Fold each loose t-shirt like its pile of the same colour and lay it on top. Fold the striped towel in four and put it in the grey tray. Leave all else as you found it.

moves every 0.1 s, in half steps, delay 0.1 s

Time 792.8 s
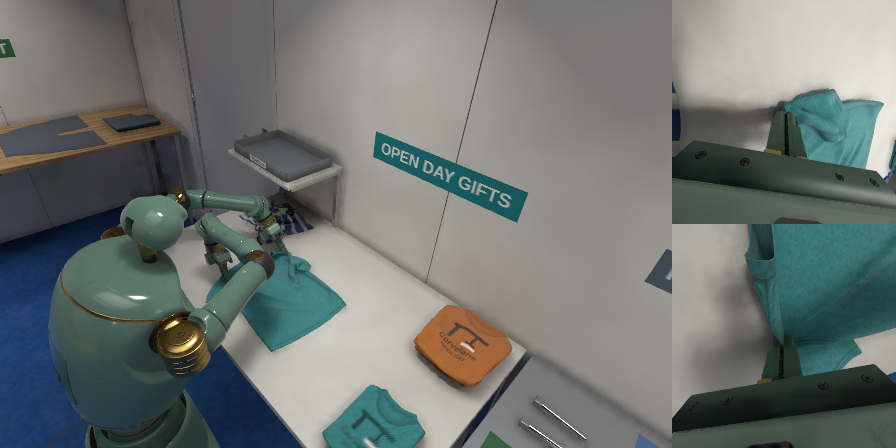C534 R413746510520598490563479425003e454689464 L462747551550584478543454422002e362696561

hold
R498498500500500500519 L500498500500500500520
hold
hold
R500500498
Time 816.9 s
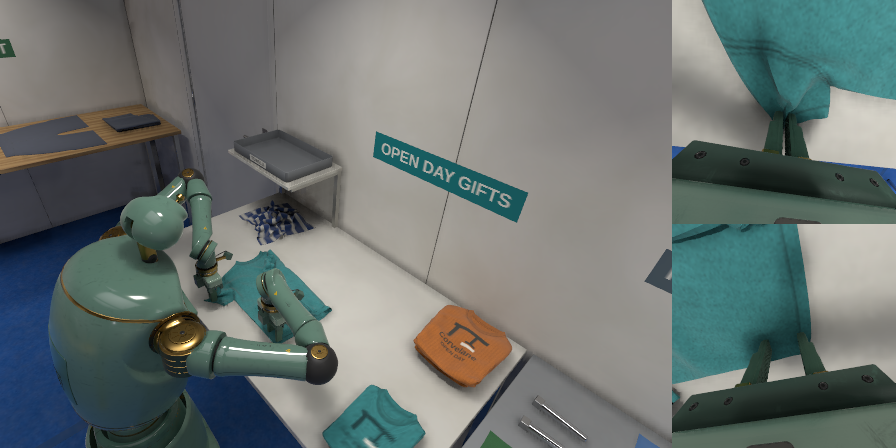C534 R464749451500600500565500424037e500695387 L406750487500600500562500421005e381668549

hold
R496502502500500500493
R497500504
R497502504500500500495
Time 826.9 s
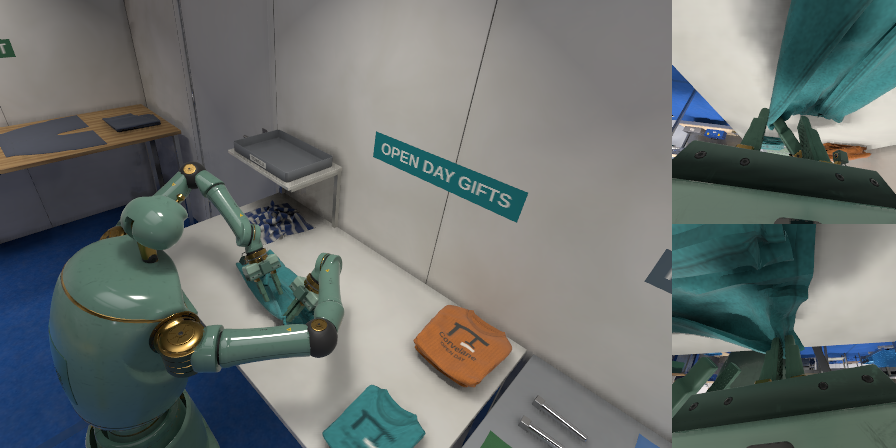C534 R473737458442575469564518425006e500691403 L463732473542579454578495563041e388656539

R498498500511500511500 L515522476491506495500
R498500500509500509500 L515526478494506497504
R500500498507500505500 L512524480496506499500
R500498498504502503500 L508518485498504498500
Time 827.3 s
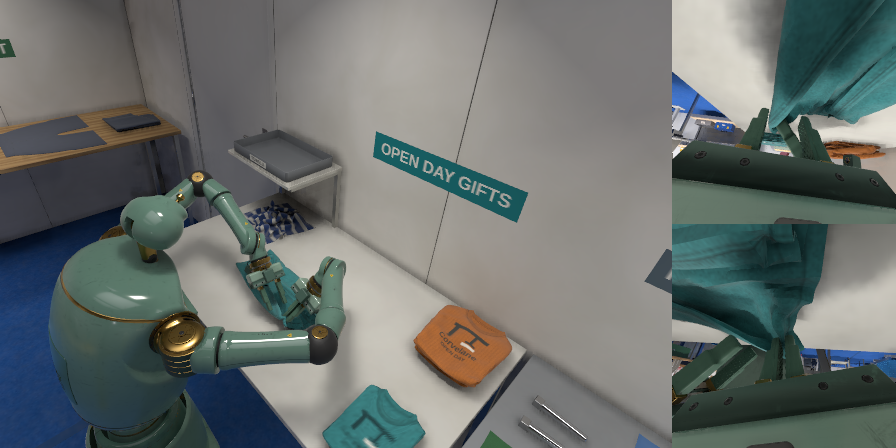C534 R473738458437573475562528427006e500694400 L466737468541575448581497559045e393665540

L503510492500502498497
hold
hold
hold
hold
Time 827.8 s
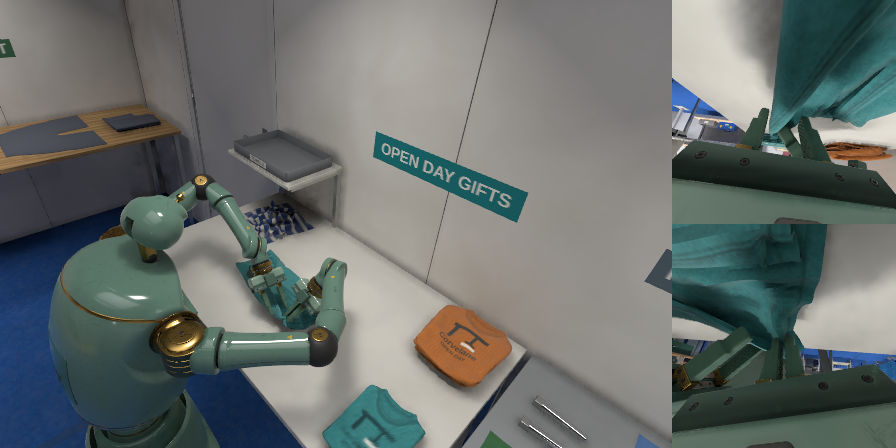C534 R473737458436573476561530427006e500694398 L467739467541574447582496558042e395667539

hold
L500498500500500500460
L500498500500500500460
L500500500500500500469
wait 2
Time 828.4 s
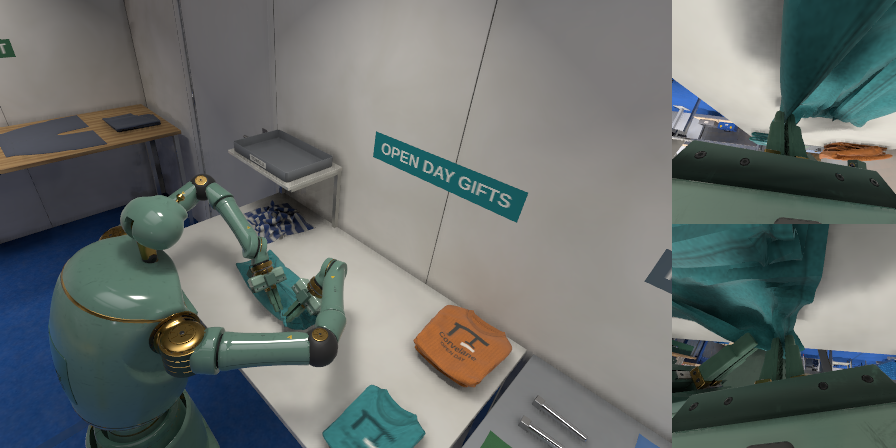C534 R473737458436573476561530427006e500694398 L467739467541574447582496558002e395668539

L498498498
hold
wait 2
R503498496502498500506
R505496493502498502518
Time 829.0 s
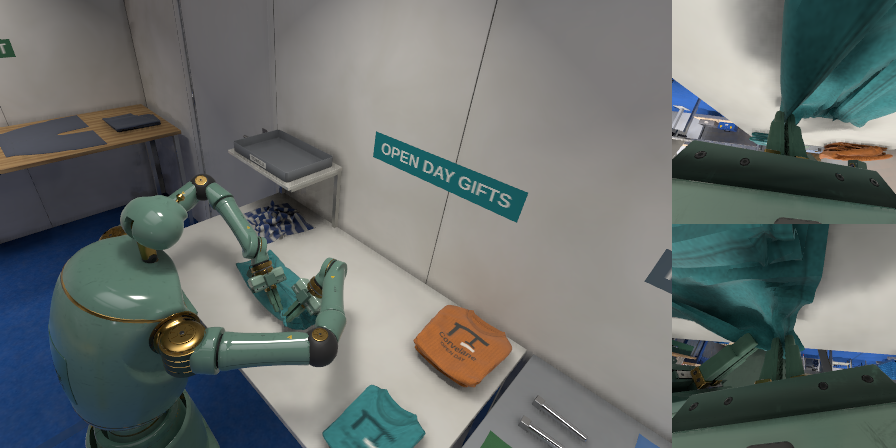C534 R473737458436573476561530427006e500694399 L467739467541574447582496558002e395668539

R507496491
R507496491
hold
R502498498
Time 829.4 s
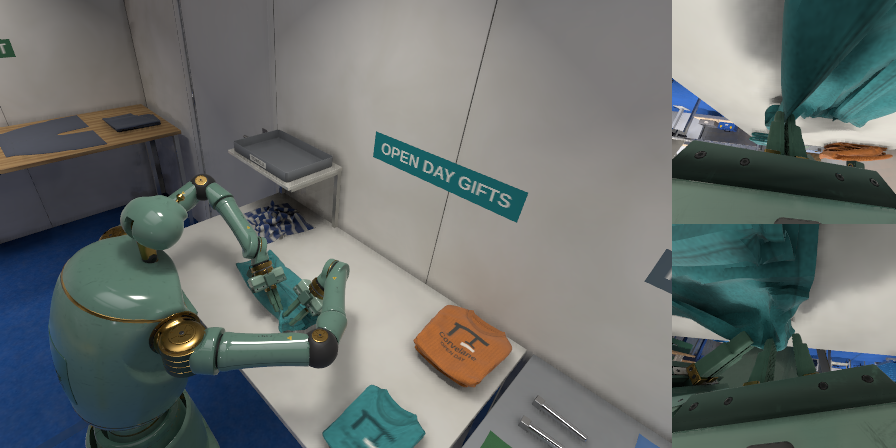C534 R474737457435573477561531428024e500694397 L467739467541574447582496558002e395668539

hold
hold
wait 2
R508492497503502496505
R519482494507504491506
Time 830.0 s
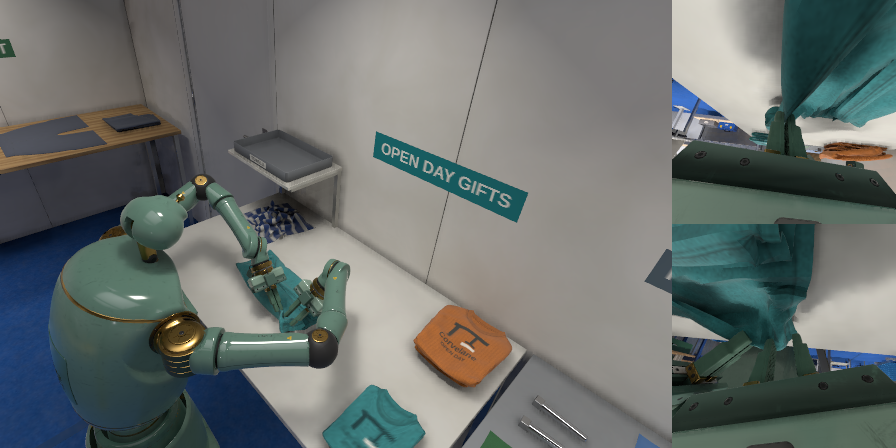C534 R475737456435573477561531428024e500694397 L467739467541574447582496558002e395668539

R531474486512506484500
R536474477516506480500
R539478471515508478500
R537484469515510476503
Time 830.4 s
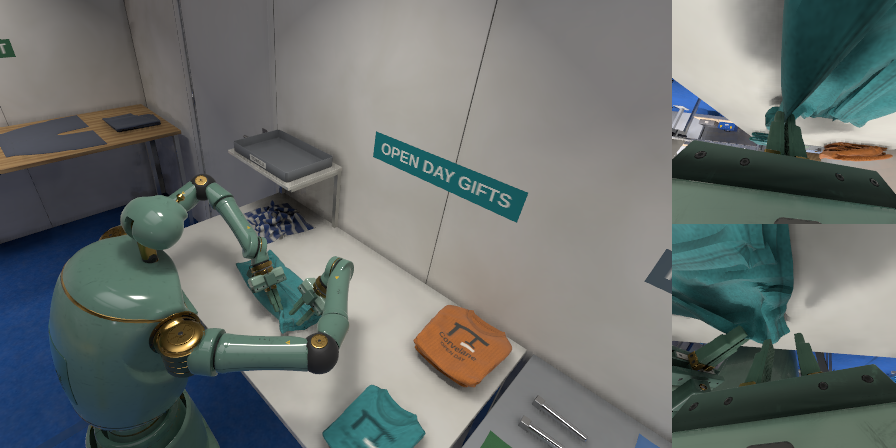C534 R481732454443581485562531428030e500690390 L467739467541574447582496558002e395668539

R536488467517510474500
R534492468515508476500
R529496472512506480500
R520498481508504487500
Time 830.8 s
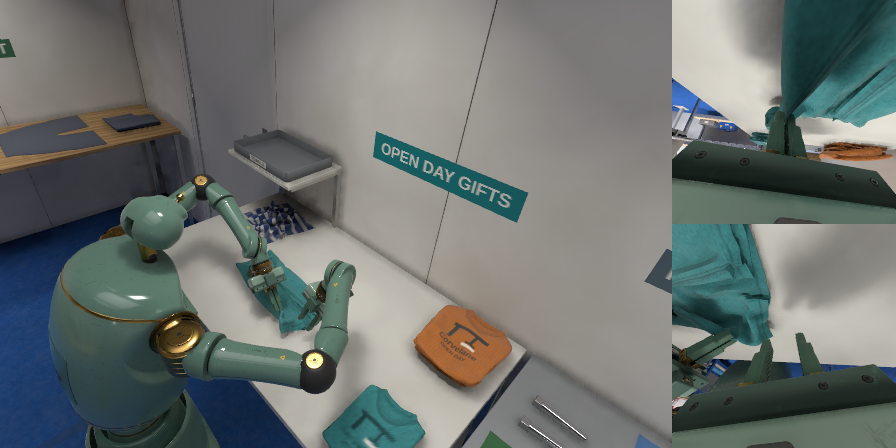C534 R489730447458591499562528427033e498688376 L467739467541574447582496558002e395668539

R511498491505502493500
R503498496502500498504
hold
R498500500500500500497
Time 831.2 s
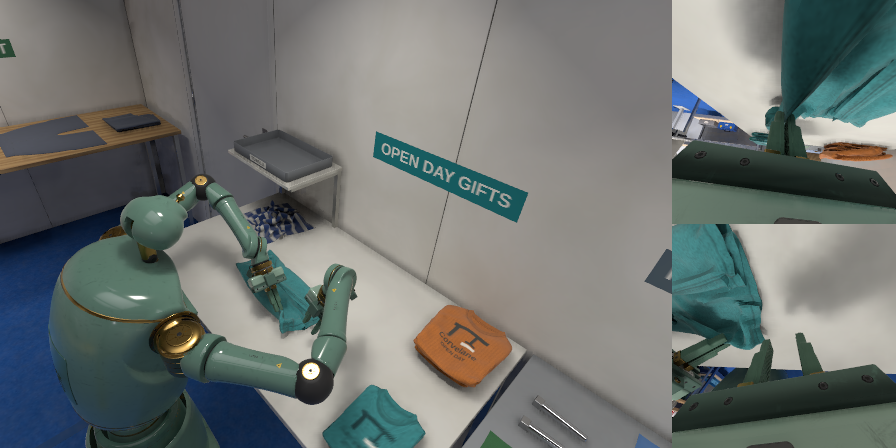C534 R492730444463593504562528427037e497688371 L467739467541574447582496558002e395668539

hold
hold
hold
L502498502498502502500
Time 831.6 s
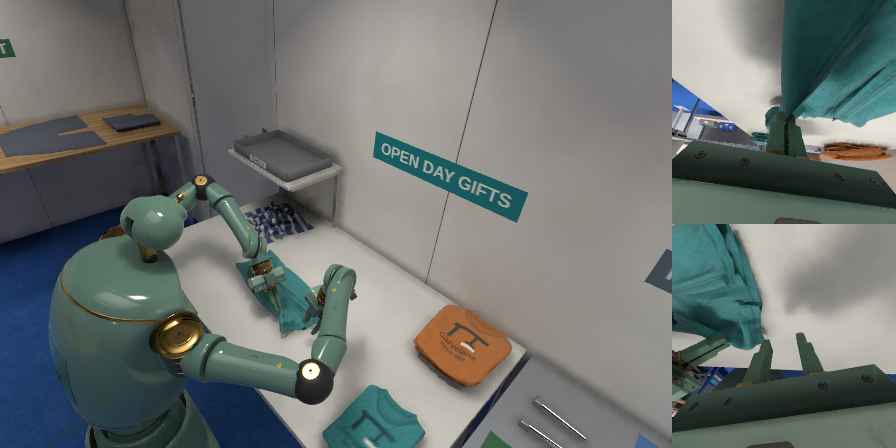C534 R492730444463593504562528427034e497688371 L467739467541574447582496558002e395668539

L506496503497506506500
L511496507497510512500
L515496508496514515500
L517496508494516517500
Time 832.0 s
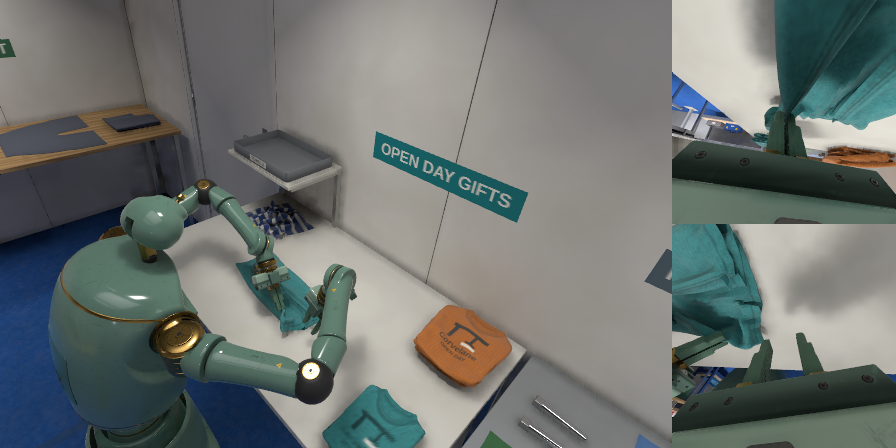C534 R492730445463593504562528427034e497688371 L469738468533576444585503553002e396673541

L519498510494516519500
L522502511494516519500
L524506513494516517500e533550474
L524512513494516515500e533556470
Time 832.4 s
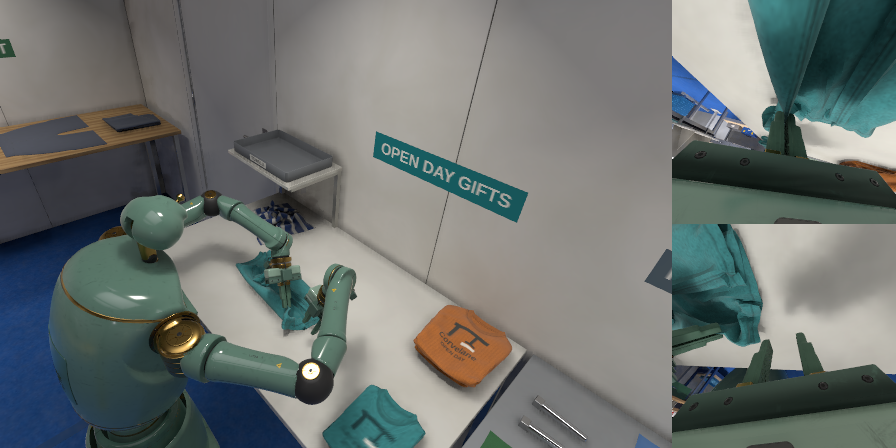C534 R492730444463593504562528427034e497688371 L473739470515576437589517542002e401683538

L522516513494516515500e536552461
L518516512496512513500e530540462
L511514509499508508500e522528469
R498498498 L505508505500504504500
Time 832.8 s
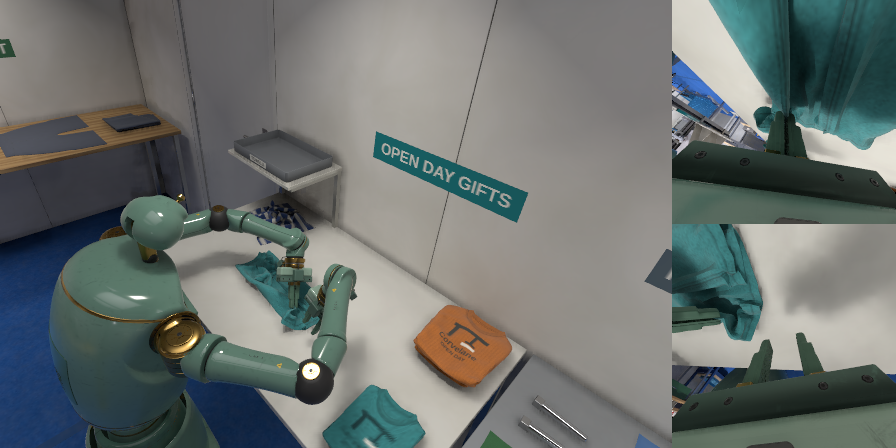C534 R492730445463593504562528427034e497688371 L478742473501574433591527532002e408693531

hold
hold
hold
R496496500498508500500
R494496501498514500500
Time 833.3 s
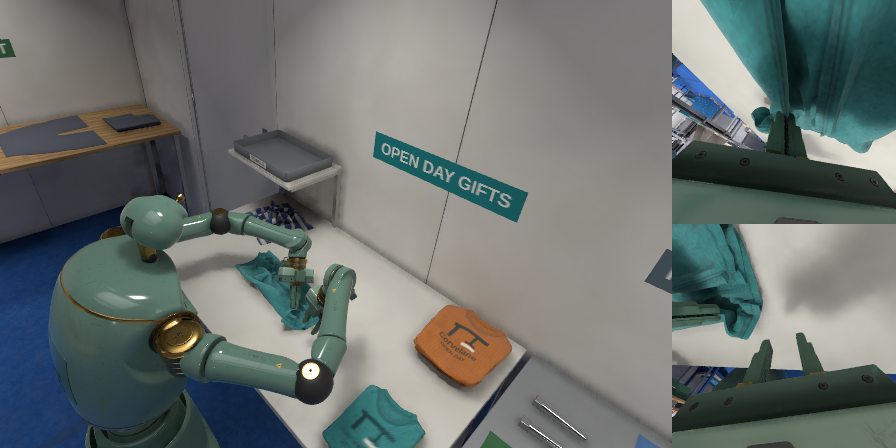C534 R492730444463593504562528427034e497688371 L478743474499575433591528531002e409695528

R490494501498522502500
R488494501496528502505
R488494501496534502500
R486494504496536502500
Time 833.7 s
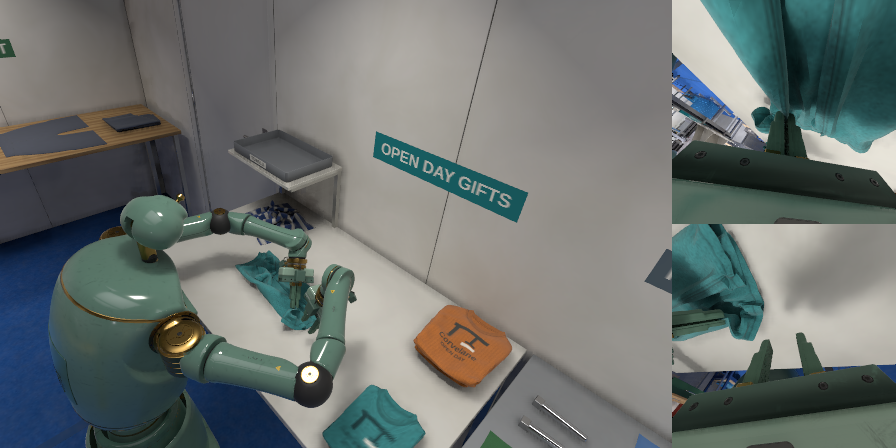C534 R490729445463593508550527418034e497689370 L478743474499575433591528531002e409695528

R485494506496536502497
R485496506496536502500
R485496506496536502500
R485496506496536502500
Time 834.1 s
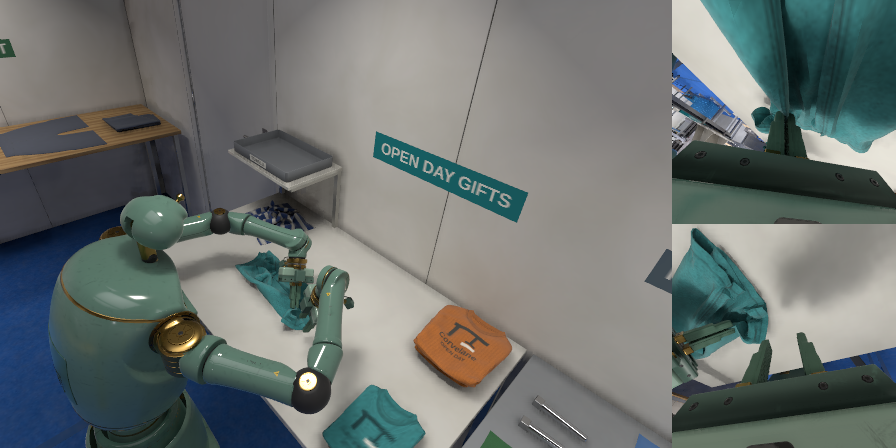C534 R487728446464592515526525407036e496691367 L478743474500575433591528531002e409695528

R485498508496536502500
R485500508496536502503
R485500508497536504500
R485500508497536506500
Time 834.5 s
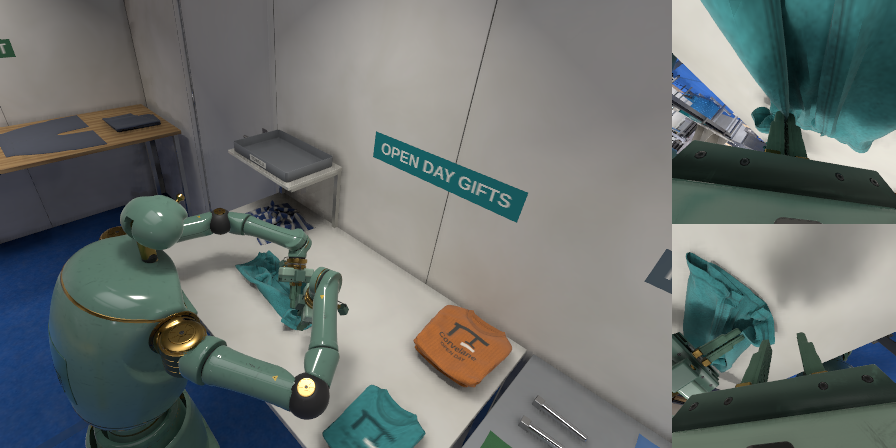C534 R484728448468592521499522402040e495692365 L478743474499575433591528531002e409695528

R485502510497534508500
R483504510497534508500
R483506510497536508500
R483506510497536508503
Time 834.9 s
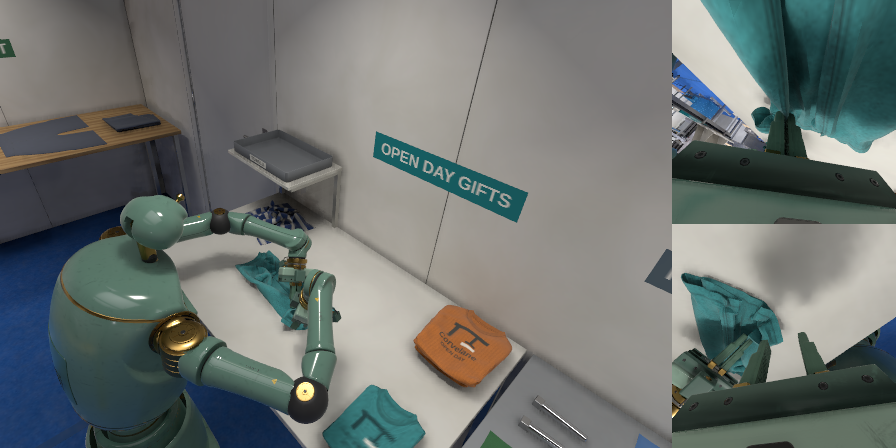C534 R481729450469591527473519406039e495693364 L478743474499575433591528531002e409695528

R481508512495536509500
R484510514495534507500
R484512514497532506500
R485510512499530506500
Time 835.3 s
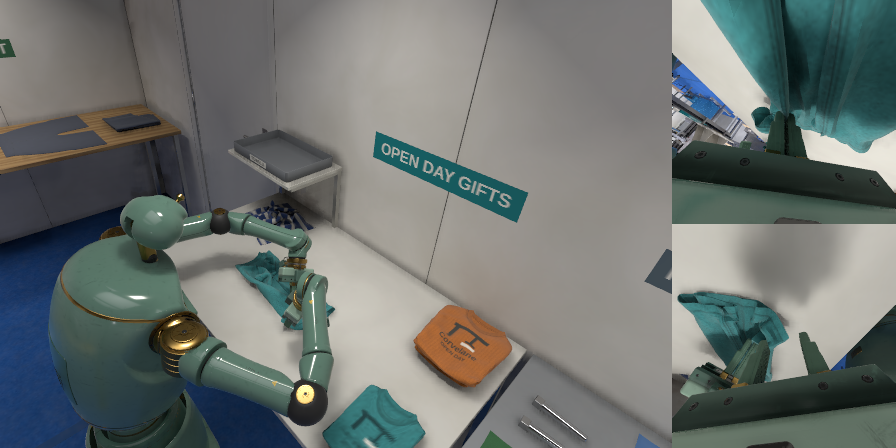C534 R477731453471590532448513416042e495695364 L478743474499575433591528531002e409695528

R487508508499524506500
R491506507499518504505
R495502505498510502500
hold
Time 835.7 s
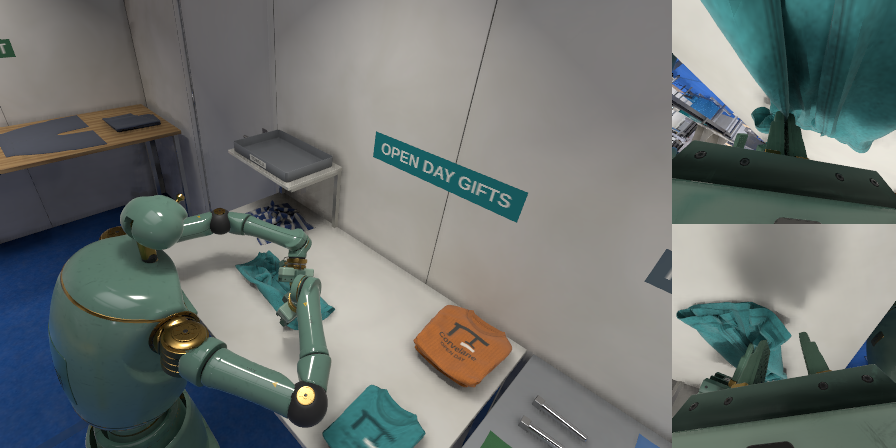C534 R475733455474590536432509427042e495697364 L478743474500575433591528531002e409695528

R498498498500500500497
hold
hold
hold
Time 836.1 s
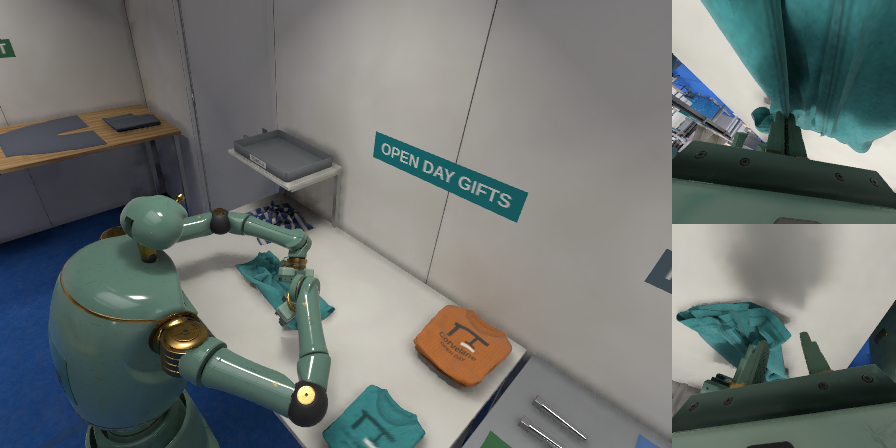C534 R474733455474590536431509428044e495697364 L478743474500575433591528531002e409695528

hold
R498500502498504500500
R498500502496510500500
R497502504492516501503e505492509
R495502505490520503496
